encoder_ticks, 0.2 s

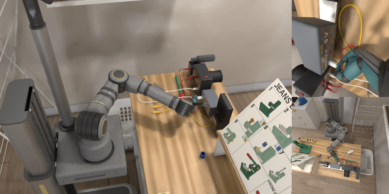R joints -69 87 -80 106 143 87 80, 564 224 59, 55 83 0, 0 0 -100, 0, tips 15 31 91, 16 44 92, 6 37 53. Torso joints 543. Base. Camera 155 -694 1030, 12 70 -70, 99 -17 0
1265,3042,1137,3256,3677,3035,2953,0,15,31,91,16,44,92,6,37,53,543,0,0,2048

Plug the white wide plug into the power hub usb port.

1265,3042,1138,3257,3679,3034,2950,0,17,45,82,19,30,82,6,37,53,543,0,0,2048
